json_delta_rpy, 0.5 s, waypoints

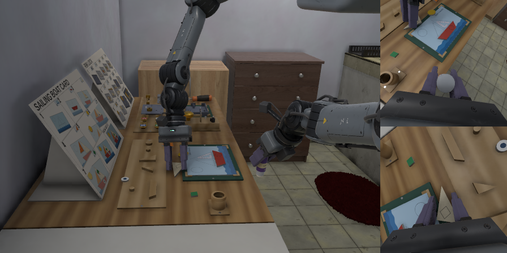R 395 -131 21, -2 44 -90, 96 -25 -15, 36. L 170 -22 96, 27 -57 -78, -90 -44 0, 29. Base. Camera 423 813 508, -7 -93 -35, -100 6 2

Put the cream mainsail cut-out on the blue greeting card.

{"right": {"position": {"x": -0.3, "y": -0.1, "z": -0.1}, "rotation": {"roll": 0.0, "pitch": 0.1, "yaw": 0.0}, "grip": 0.31}, "left": {"position": {"x": 0.1, "y": -0.2, "z": 0.3}, "grip": 0.17}, "base": {"forward": 0.0, "left": -0.1, "turn_left": 0.0}}
